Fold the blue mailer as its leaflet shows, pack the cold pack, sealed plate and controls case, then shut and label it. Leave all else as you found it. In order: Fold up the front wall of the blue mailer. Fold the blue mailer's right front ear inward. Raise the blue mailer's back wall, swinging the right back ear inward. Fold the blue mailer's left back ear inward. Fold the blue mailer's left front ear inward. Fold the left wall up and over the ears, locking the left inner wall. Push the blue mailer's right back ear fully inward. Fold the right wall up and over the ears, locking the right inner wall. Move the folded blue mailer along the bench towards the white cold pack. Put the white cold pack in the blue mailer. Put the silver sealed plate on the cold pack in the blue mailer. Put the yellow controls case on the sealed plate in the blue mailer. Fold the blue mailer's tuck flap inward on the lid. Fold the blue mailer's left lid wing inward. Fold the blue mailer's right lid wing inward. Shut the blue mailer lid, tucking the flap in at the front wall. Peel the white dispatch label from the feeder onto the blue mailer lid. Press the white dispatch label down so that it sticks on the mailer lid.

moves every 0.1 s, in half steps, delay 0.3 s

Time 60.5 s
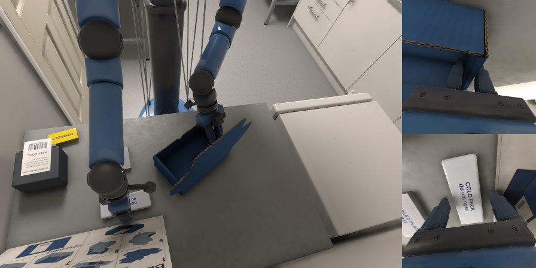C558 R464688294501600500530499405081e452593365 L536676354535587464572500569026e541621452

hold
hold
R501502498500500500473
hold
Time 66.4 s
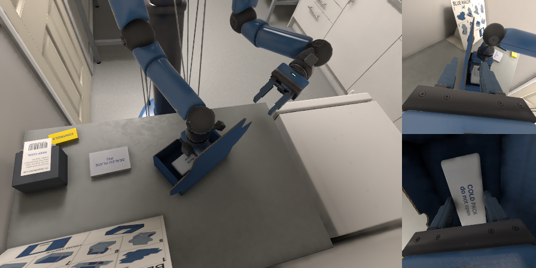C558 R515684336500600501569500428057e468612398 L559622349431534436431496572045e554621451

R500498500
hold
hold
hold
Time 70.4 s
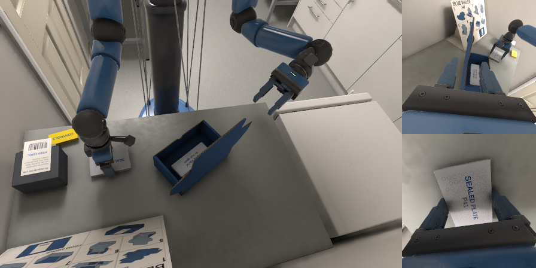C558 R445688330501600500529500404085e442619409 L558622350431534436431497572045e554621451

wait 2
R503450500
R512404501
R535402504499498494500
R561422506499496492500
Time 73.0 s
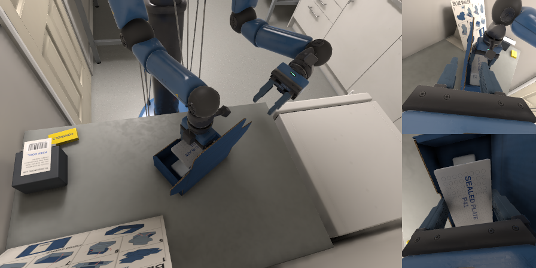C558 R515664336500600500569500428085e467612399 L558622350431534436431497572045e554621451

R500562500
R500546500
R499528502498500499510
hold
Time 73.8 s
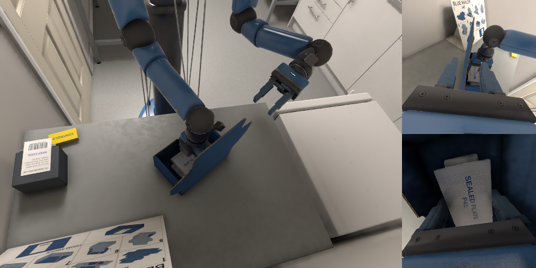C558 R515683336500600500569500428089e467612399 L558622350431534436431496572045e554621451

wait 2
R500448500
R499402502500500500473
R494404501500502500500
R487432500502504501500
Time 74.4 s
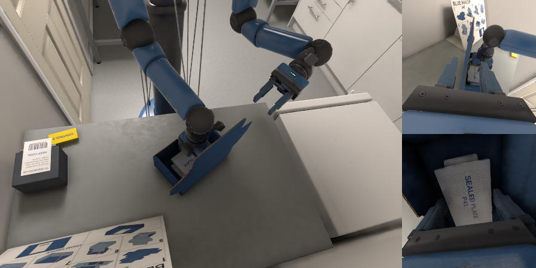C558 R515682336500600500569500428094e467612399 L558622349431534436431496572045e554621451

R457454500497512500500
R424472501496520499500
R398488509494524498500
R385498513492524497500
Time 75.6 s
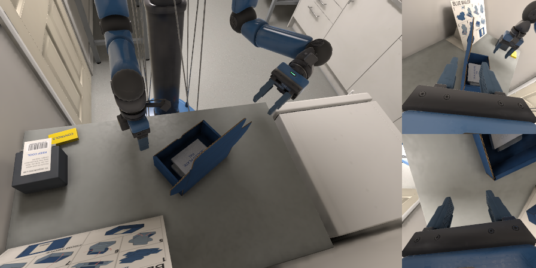C558 R468664341502600494547494412067e445621420 L558622350431534436431497572045e554621451

R381516515503502502500
R382516517502502504500
R381516518502502504500
R380516517503502502500
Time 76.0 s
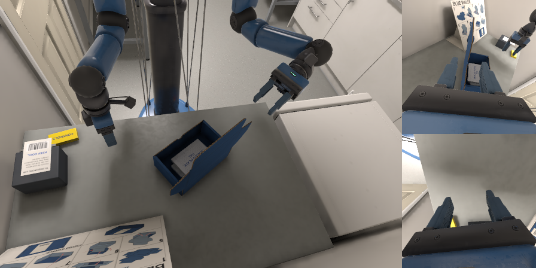C558 R443668345501600496544496410067e442622426 L558622350431534436431497572045e554621451

R381514515503502502500
R389514514504502505500
R430508510502502504500
R476502502
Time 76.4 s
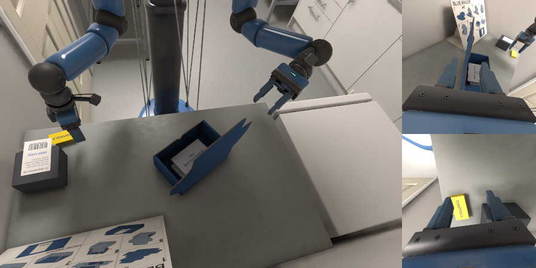C558 R414672349500600498542498409067e439622425 L558622350431534436431496572045e554621451

hold
hold
hold
hold
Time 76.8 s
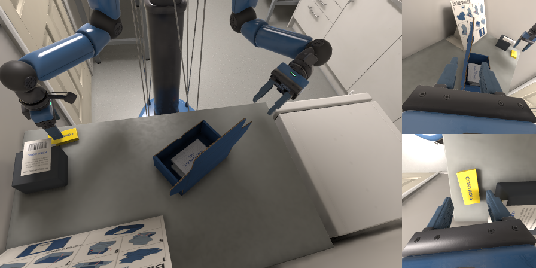C558 R401673351499600499541500409067e437622423 L558622349431534436431497572045e554621451

R496534499
R497566498
R498572499
R500556500
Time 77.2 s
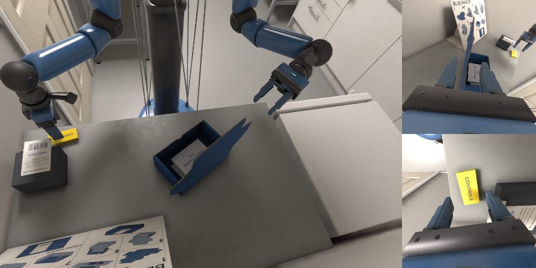C558 R402674351498600499541500409067e437622423 L558622350431534436431496572045e554621451

R500530500
R500508500
hold
R500498500500500500474
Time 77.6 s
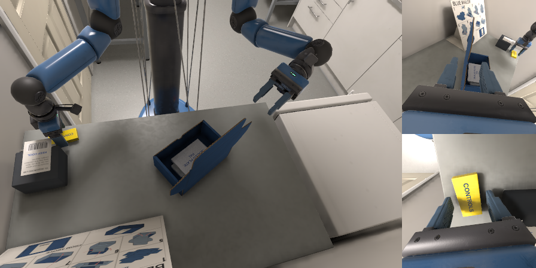C558 R401687350498600499541500409067e437622422 L558622349431534436431497572045e554621451

hold
hold
hold
hold
hold
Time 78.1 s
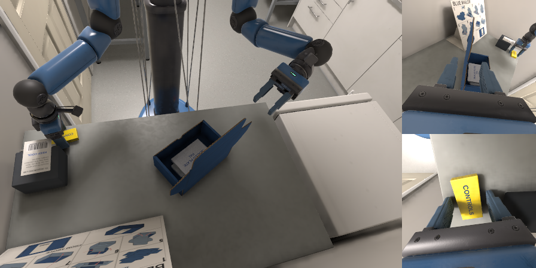C558 R401688350498600499541500409063e437622422 L558622350431534436431497572045e554621451

hold
hold
R503460502
R511424506
R528432516503500500500
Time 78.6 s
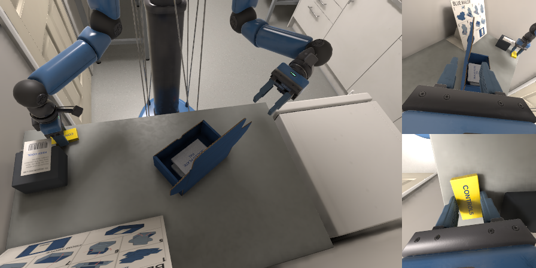C558 R401688350498600499541500409044e437622422 L558622350431534436431497572045e554621451

R548460526
R580480533506500499500
R609490535
R623490520501496498500
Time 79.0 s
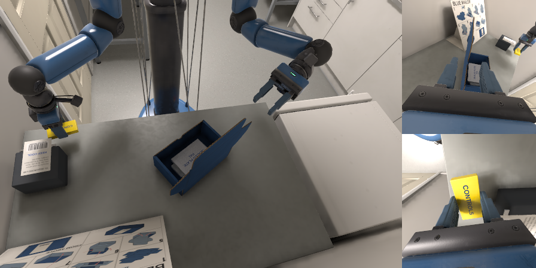C558 R405676353498600500541501409044e438622425 L558622349431534436431497572045e554621451

R626488502498494496500
R626484485495492496500
R625478474494490495500
R624474465492488497500
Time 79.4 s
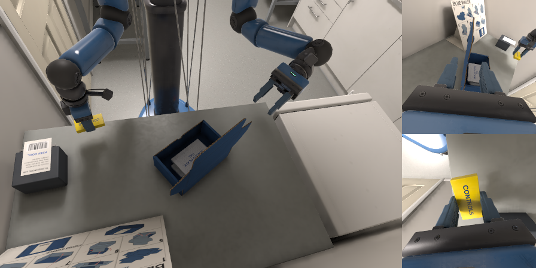C558 R429673358498600501543502410044e442622435 L558622350431534436431497572045e554621451

R622472464492488497500
R622472464492488497500
R625472464494486498500
R625476464498486499500
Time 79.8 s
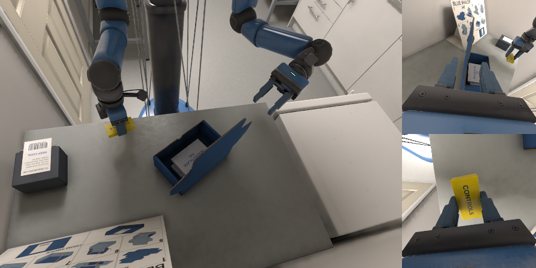C558 R456668352499600496550498413044e442622433 L558622350431534436431497572045e554621451

R625480464500486500500
R625488464503484500500
R626496465504484501500
R626504465506484502500
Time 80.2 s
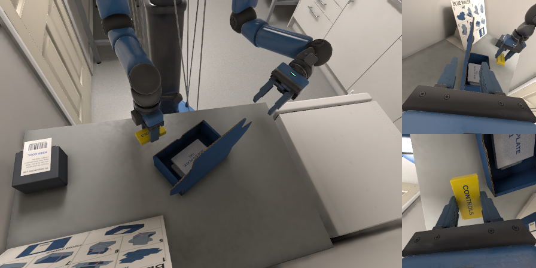C558 R486662344499600493559495420044e450621417 L558622350431534436431497572045e554621451

R614510468507486500500
R571506479
R526500492501496498500
hold
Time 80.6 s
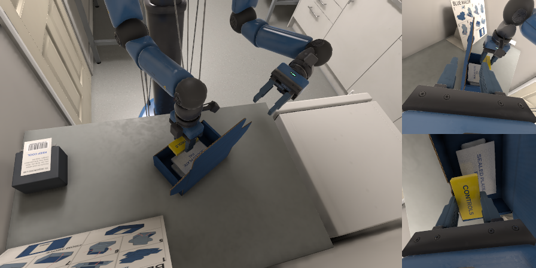C558 R509663338498600497567499426044e461616405 L558622349431534436431497572045e554621451

hold
hold
hold
R501540498
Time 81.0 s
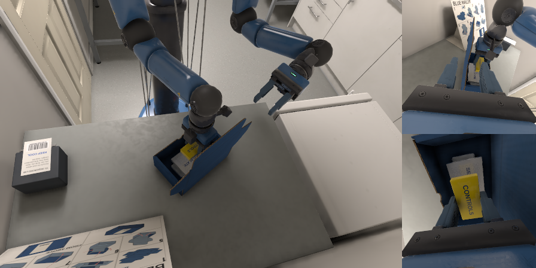C558 R515663336499600499569500428044e467612399 L558622350431534436431497572045e554621451

R501574498
R499574502
R499554502498500499515
R499530502
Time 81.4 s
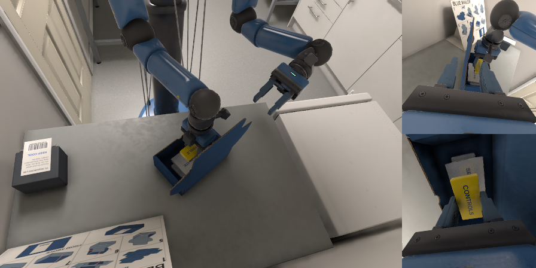C558 R515669336498600499569500428044e467612399 L558622350431534436431497572045e554621451

hold
hold
R500500500
hold
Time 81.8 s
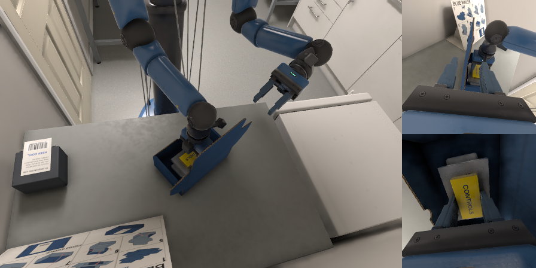C558 R515679336499600498569500428054e467612400 L558622349431534436431497572045e554621451

hold
hold
R497448498501502498500
R492402497499502494477 L494502495
R478408493499504484500 L463516470
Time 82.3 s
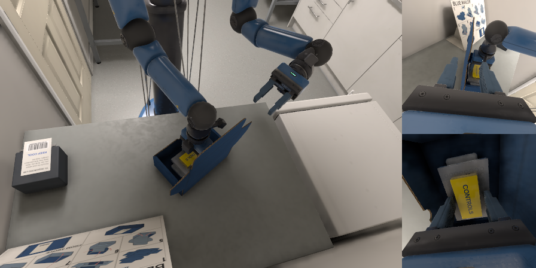C558 R515679336499600498569500428059e467612400 L558622350431534436431496572045e554621451

R459444492504506475500 L434532445
R429480491518504469500 L431534443
R405502493535498466500 L443526452
R404518498541494468500 L469514472
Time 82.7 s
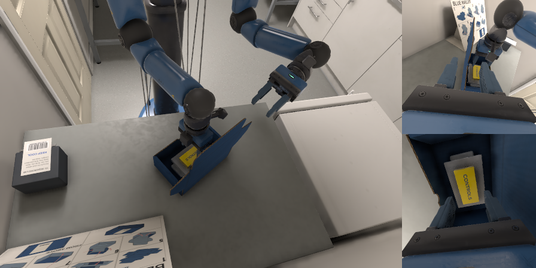C558 R512663335507600498567494426059e462615401 L553624345431534436431496572045e553621449

R422526504539492474500 L492504491
R453528509526492485500
R483528512513496492500
R505540516
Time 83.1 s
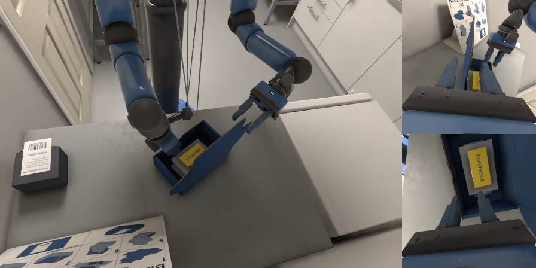C558 R495664333528594519567495426036e453615398 L543629337431535436431497572045e552620447

R516546519502500501464 L500498503500500500460
R512532514 L500500500500500500460
L498500499500500500460
hold
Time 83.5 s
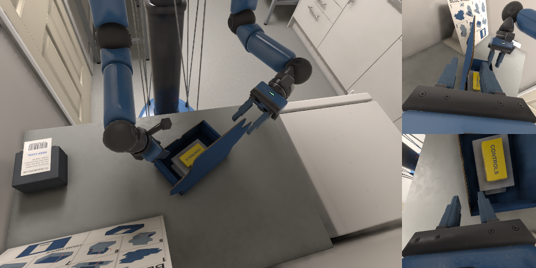C558 R490673336535588532569500428036e451614395 L544629337431534436431497572045e552620447

L500498500500500500464
R500498500
hold
hold
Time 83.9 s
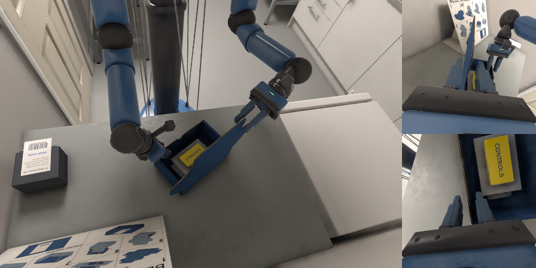C558 R491675337534588533569500428015e451614395 L544629337431534436431496572014e552620447

hold
hold
L495500506477500480500
L489502512454500458500
L485504516447500450500
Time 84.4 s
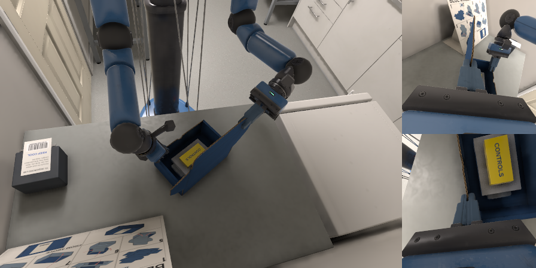C558 R491675337534588533569500428002e451614395 L544629337431535436431496572002e552620447

L486506515446500449500
L490508513444500448500
L492510511446500449500
L493512510447500447500
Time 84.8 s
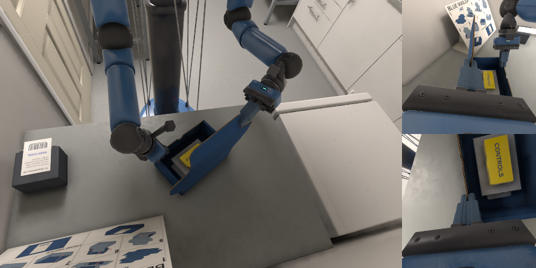C558 R491675337534588532569500427002e451614395 L542629339440533427434531569002e548622455

L493514510447500447500
L494514508446500449500
L494514508449500451500
L496514505452500451500
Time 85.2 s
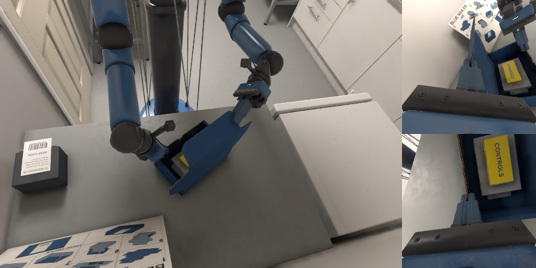C558 R491675337534588532569500427002e451614395 L539632341451520415459581542002e543622468

L498514503450500450500
L499514502449500451500
L500514500451500453500
L503514500450500450500
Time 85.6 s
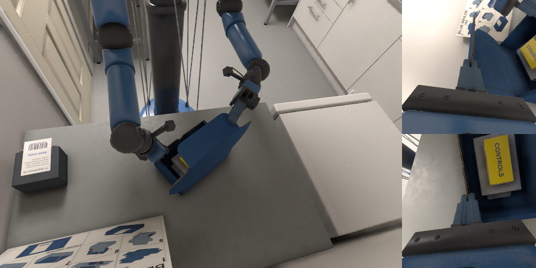C558 R491675337534588532569500427002e451614395 L538635343455503411493599508002e543622471

L504514498449500449500
L504510498458500459516
L501502498478500479500
hold
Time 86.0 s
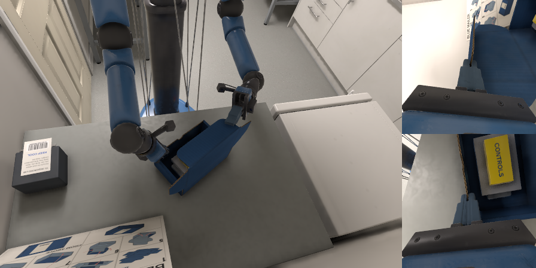C558 R491675337534588532569500427002e451614395 L538639342454486412528592471002e544622466

hold
hold
hold
hold
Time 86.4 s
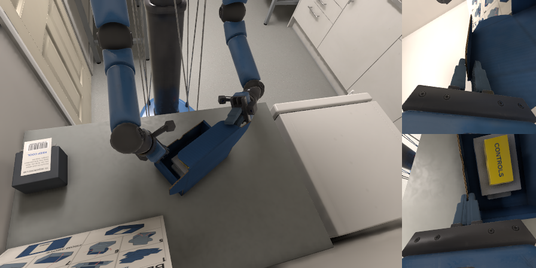C558 R491675337534588532569500427002e451614395 L539639342452480415539582458018e545622463

hold
L526512539510498493482
L550522573520494483500
L556524575532492474500
R499498502500500500500 L549518557540490467500
